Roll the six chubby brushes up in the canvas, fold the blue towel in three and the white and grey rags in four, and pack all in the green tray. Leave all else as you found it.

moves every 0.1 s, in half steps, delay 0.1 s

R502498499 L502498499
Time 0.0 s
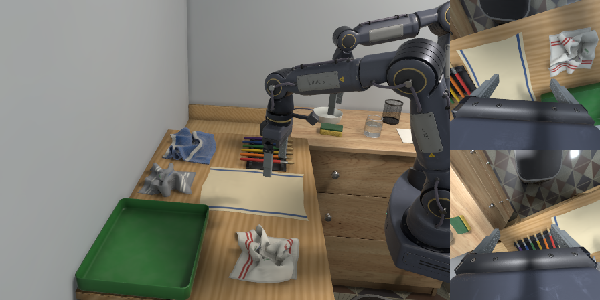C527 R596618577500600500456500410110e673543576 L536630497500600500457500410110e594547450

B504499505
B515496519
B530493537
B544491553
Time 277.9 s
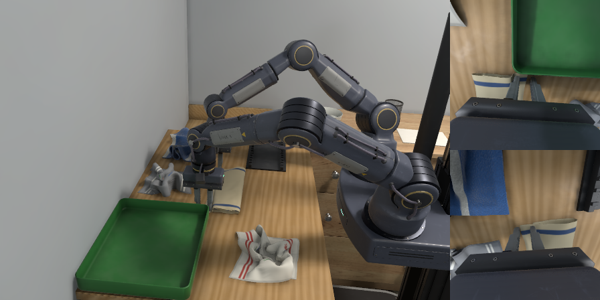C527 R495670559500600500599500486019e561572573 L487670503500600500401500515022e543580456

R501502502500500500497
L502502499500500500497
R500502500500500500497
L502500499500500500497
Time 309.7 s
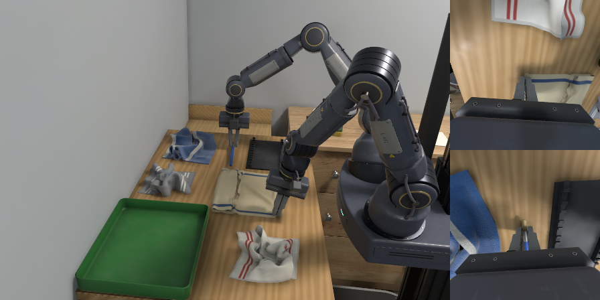C527 R512666601500600500600500491012e577564597 L540669495479598503403479514002e573551447

R489506520
R491508513
R494512508
R497510503
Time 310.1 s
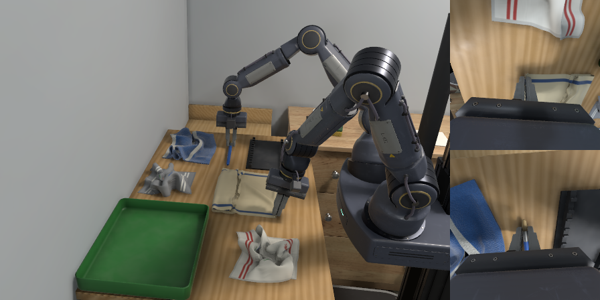C527 R509669604500600500600500491012e575567598 L540669495479598503403479514002e573551447

R500506500
hold
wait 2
R503498497
R505498496
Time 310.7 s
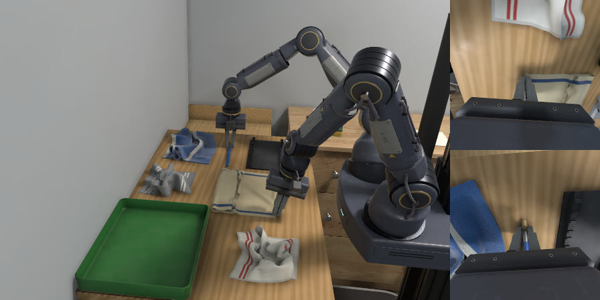C527 R509670605500600500600500491012e574567599 L540669495479598503403479514002e573551447

R508498498
R512498497
R515498494
R516500491
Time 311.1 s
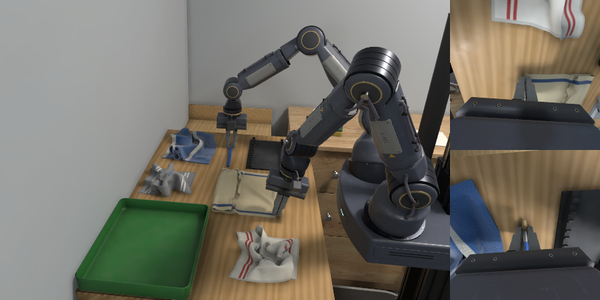C527 R510670604500600500600500491012e575566598 L540669495479598503403479514002e573551447

R514500490
R511500489
R510498485
R508498483
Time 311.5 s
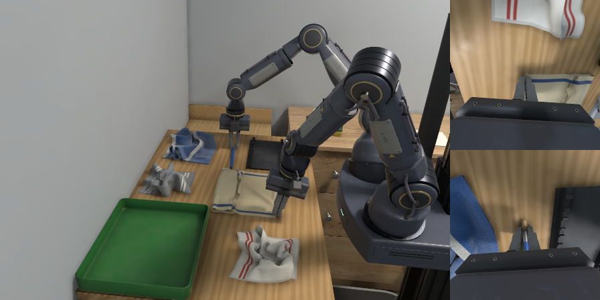C527 R513670602500600500600500491012e576565598 L540669495479598503403479514002e573551447

R504498482
R500498484
R500500484
R500498484
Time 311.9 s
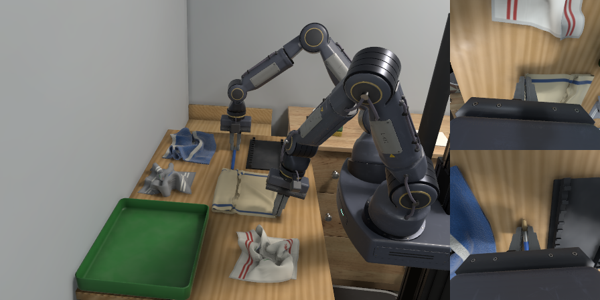C527 R513670599500600500600500491012e576564597 L540669495479598503403479514002e573551447

R500498484
R502496483
R502496483
R500494484
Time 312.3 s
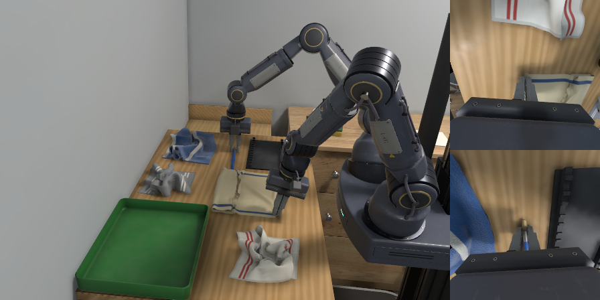C527 R513670595500600500600500491012e576563595 L540669495479598503403479514002e573551447

R500494484
R500494484
R500494484
R500494485
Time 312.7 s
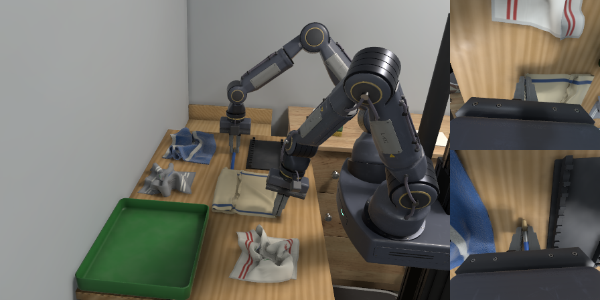C527 R512669592500600500600500491012e576563594 L540669495479598503403479514002e573551447

R500494484
R502494483e496496485
R500494485
R501494487
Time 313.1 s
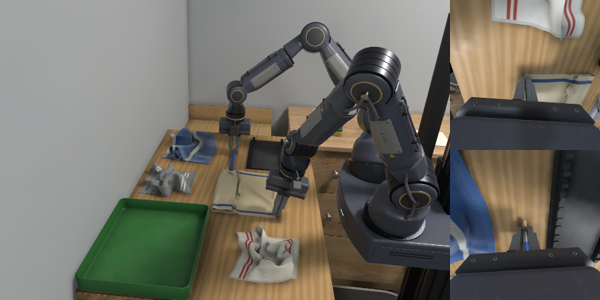C527 R512668589500600500600500491012e575562592 L540669495479598503403479514002e573551447

R499496490
hold
R501498498
hold
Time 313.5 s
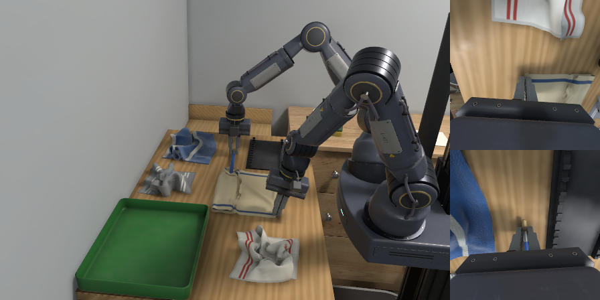C527 R512667587500600500600500491012e575562590 L540669495479598503403479514002e573551447

hold
hold
R502498501
R504500505
R503500512
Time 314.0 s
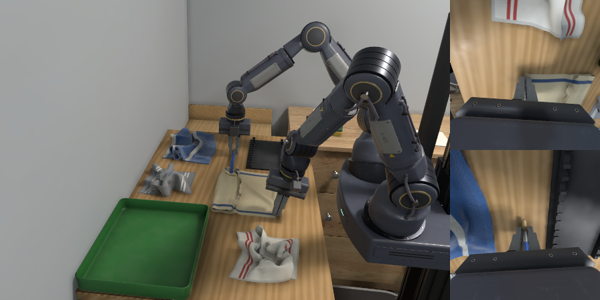C527 R512667587500600500600500491012e575562590 L540669495479598503403479514002e573551447

R502500516
R503500518
R505500519
R504502524
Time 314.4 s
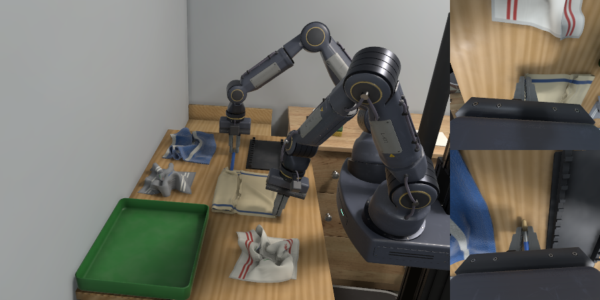C527 R512668590500600500600500491012e576562592 L540669495479598503403479514002e573551447

R504502524
R504502522
R504500522
R504500524
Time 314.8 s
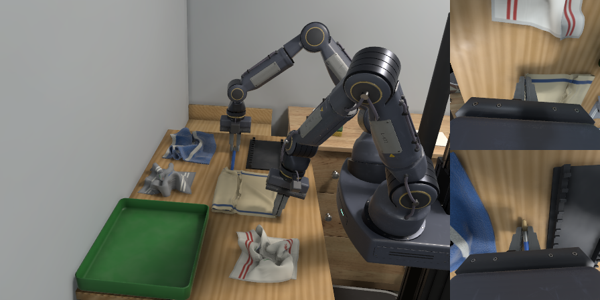C527 R513668595500600500600500491012e576563594 L540669495479598503403479514002e573551447

R504498524
R506492521
R506484521
R506472515
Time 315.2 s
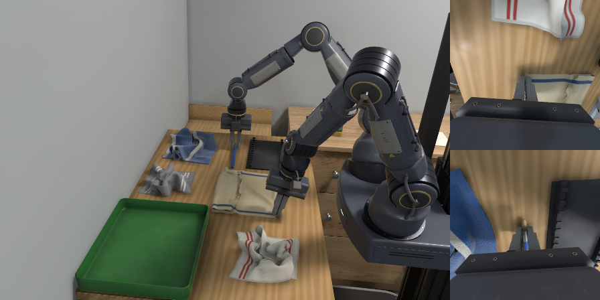C527 R514667601500600500600500491012e578563597 L540669495479598503403479514002e573551447

R505462505
R504458493
R505458480
R507470459
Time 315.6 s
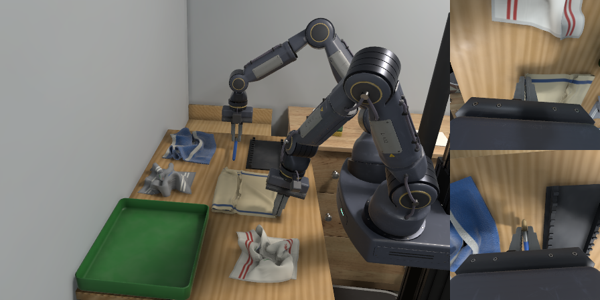C527 R514659600499600500600501491012e581559596 L540669495479598503403479514002e573551447

R512486439
R513494426
R513494424
R513492424
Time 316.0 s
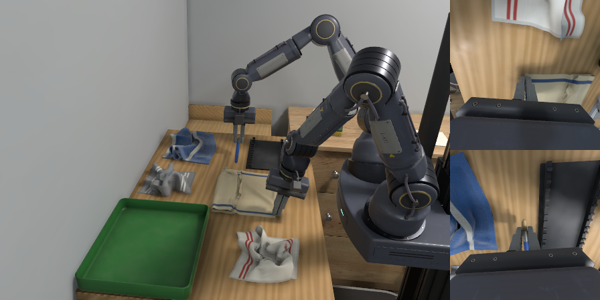C527 R516657586499600500600501491012e583556591 L540669495479598503403479514002e573551447

R513492424
R511494425
R513496426
R513500426
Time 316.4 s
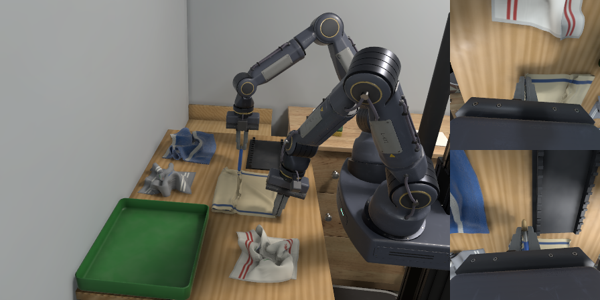C527 R518656572500600500600501491012e583554586 L540669495479598503403479514002e573551447

R515506425
R517512427
R518514431
R516514438
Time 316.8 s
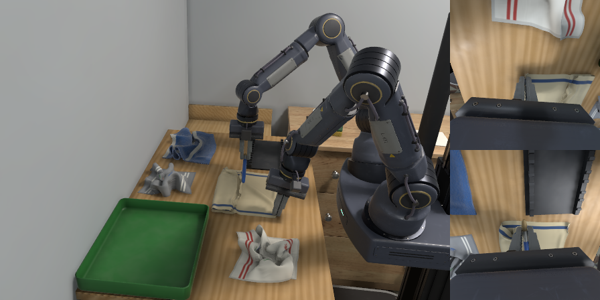C527 R521658555499600500600501491012e581554578 L540669495479598503403479514002e573551447

R514514446
R510508462
R508504477
R506502490
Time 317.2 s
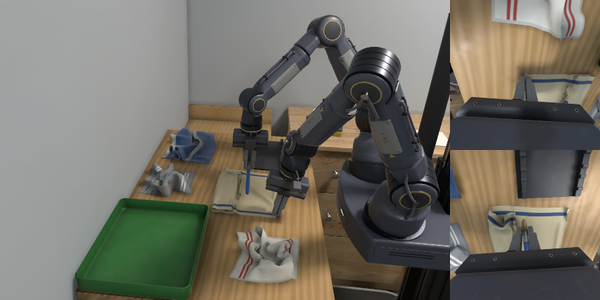C527 R523660547499600500600501491012e579554574 L540669495479598503403479514002e573551447

hold
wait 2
R500500500
R501502498
R501508496
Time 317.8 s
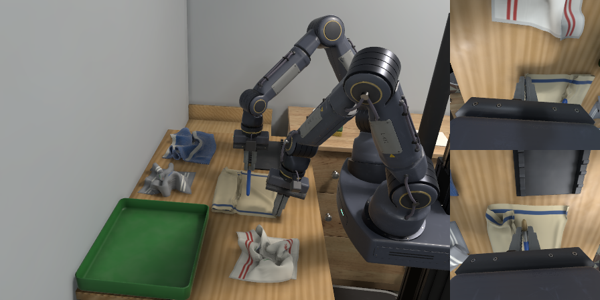C527 R523661546500600500600500491012e579554574 L540669495479598503403479514002e573551447

R502512493
R502516491
R501518489
R501522489
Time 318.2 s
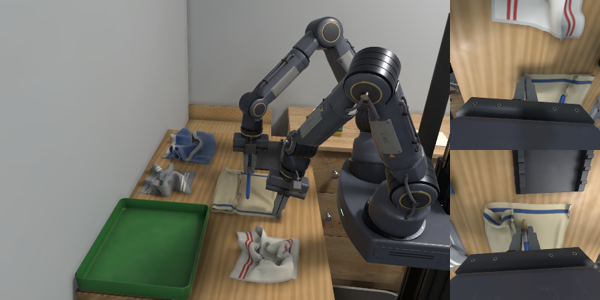C527 R523663545500600500600500491012e577555573 L540669495479598503403479514002e573551447

R500522494
R501520496
R502516499
R502510499
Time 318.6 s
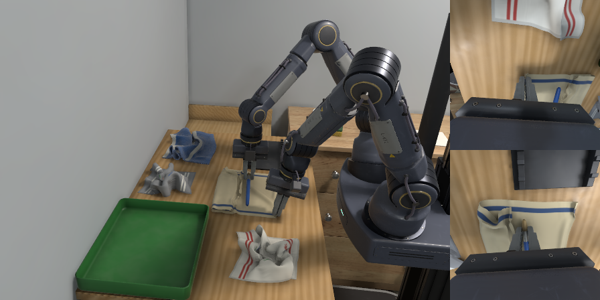C527 R523668543500600500600500491012e575558571 L540669495479598503403479514002e573551447

R502506499
hold
hold
hold
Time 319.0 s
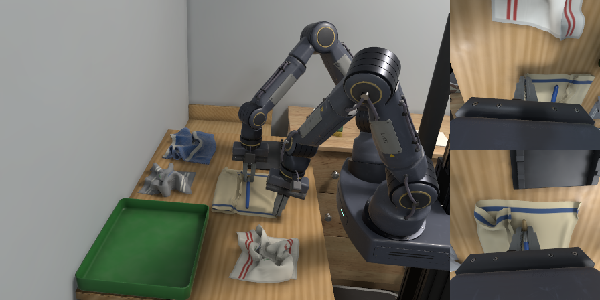C527 R523670543500600500600500491012e574558571 L540669495479598503403479514002e573551447

R502498501500500500510 L502498501500500500524
R502498501500500500507
hold
L500498500
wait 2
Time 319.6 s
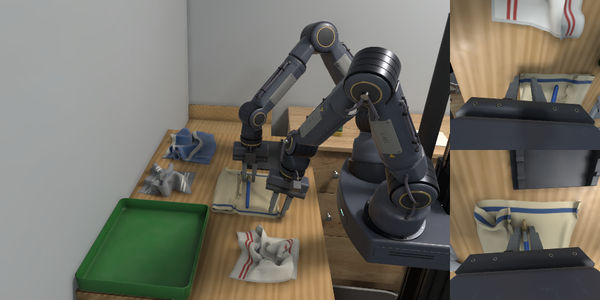C527 R523670543500600500600500491019e574558571 L540669495479598503403479514026e573551447

L502498499
L502496499
R502498499
L502496501
hold
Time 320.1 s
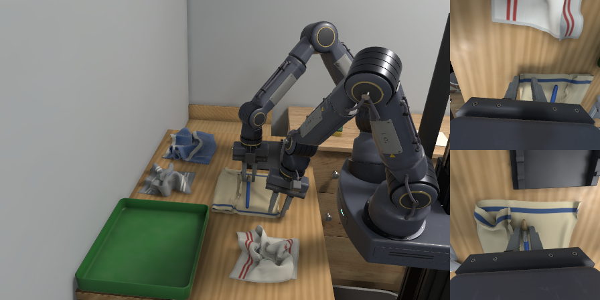C527 R523670543500600500600500491019e574558571 L540668495479598503403479514026e573551447

hold
hold
R501494502 L502494499499500498500
R501488502 L502488499
